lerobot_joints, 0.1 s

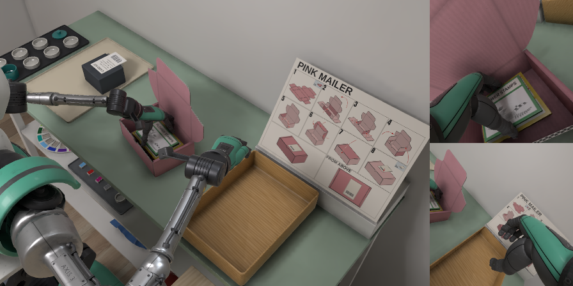R joints 67 107 -58 126 97 -38 3, 438 -350 1098, 24 9 -97, 91 33 26, 50, tips 15 14 125, 21 79 125, 4 79 125, -12 80 121, -28 82 109. L joints 49 27 -63 96 25 -68 50, 529 23 852, 0 -3 -100, -98 21 -1, 93, tips 15 8 124, 21 -100 126, 4 -99 126, -13 -99 122, -27 -97 106. Torso joints 293. Base. Camera -80 -791 1947, 49 45 -75, 68 -74 0
{"right_j1.pos": 66.7, "right_j2.pos": 106.9, "right_j3.pos": -57.9, "right_j4.pos": 126.1, "right_j5.pos": 97.5, "right_j6.pos": -38.1, "right_j7.pos": 2.7, "right_grip.pos": 52, "right_thumb_x.pos": 14.8, "right_thumb_y.pos": 14.1, "right_thumb_z.pos": 124.6, "right_index_x.pos": 20.9, "right_index_y.pos": 79.4, "right_index_z.pos": 125.4, "right_middle_x.pos": 3.7, "right_middle_y.pos": 79.4, "right_middle_z.pos": 125.3, "right_ring_x.pos": -12.2, "right_ring_y.pos": 79.8, "right_ring_z.pos": 121.1, "right_little_x.pos": -27.8, "right_little_y.pos": 82.1, "right_little_z.pos": 109.5, "left_j1.pos": 49.4, "left_j2.pos": 27.3, "left_j3.pos": -63.4, "left_j4.pos": 96.4, "left_j5.pos": 24.8, "left_j6.pos": -68.4, "left_j7.pos": 49.9, "left_grip.pos": 96, "left_thumb_x.pos": 14.7, "left_thumb_y.pos": 8.2, "left_thumb_z.pos": 124.2, "left_index_x.pos": 20.8, "left_index_y.pos": -99.8, "left_index_z.pos": 126.1, "left_middle_x.pos": 4.1, "left_middle_y.pos": -98.8, "left_middle_z.pos": 125.6, "left_ring_x.pos": -12.8, "left_ring_y.pos": -99.1, "left_ring_z.pos": 121.6, "left_little_x.pos": -27.3, "left_little_y.pos": -97.0, "left_little_z.pos": 106.1, "t1.pos": 292.8, "forward.pos": 0.0, "left.pos": 0.0, "turn_left.pos": 0.0}

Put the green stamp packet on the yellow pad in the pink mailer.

{"right_j1.pos": 66.7, "right_j2.pos": 106.8, "right_j3.pos": -57.9, "right_j4.pos": 126.0, "right_j5.pos": 97.5, "right_j6.pos": -38.1, "right_j7.pos": 2.7, "right_grip.pos": 52, "right_thumb_x.pos": 14.8, "right_thumb_y.pos": 14.5, "right_thumb_z.pos": 124.8, "right_index_x.pos": 20.9, "right_index_y.pos": 78.8, "right_index_z.pos": 125.3, "right_middle_x.pos": 3.7, "right_middle_y.pos": 79.4, "right_middle_z.pos": 125.3, "right_ring_x.pos": -12.2, "right_ring_y.pos": 79.9, "right_ring_z.pos": 121.2, "right_little_x.pos": -27.9, "right_little_y.pos": 82.1, "right_little_z.pos": 109.5, "left_j1.pos": 49.5, "left_j2.pos": 27.4, "left_j3.pos": -63.3, "left_j4.pos": 96.5, "left_j5.pos": 25.0, "left_j6.pos": -68.6, "left_j7.pos": 49.8, "left_grip.pos": 98, "left_thumb_x.pos": 14.9, "left_thumb_y.pos": 8.0, "left_thumb_z.pos": 124.4, "left_index_x.pos": 20.8, "left_index_y.pos": -99.5, "left_index_z.pos": 126.0, "left_middle_x.pos": 4.1, "left_middle_y.pos": -101.1, "left_middle_z.pos": 125.4, "left_ring_x.pos": -12.7, "left_ring_y.pos": -98.7, "left_ring_z.pos": 121.5, "left_little_x.pos": -27.2, "left_little_y.pos": -97.1, "left_little_z.pos": 106.3, "t1.pos": 292.8, "forward.pos": 0.0, "left.pos": 0.0, "turn_left.pos": 0.0}
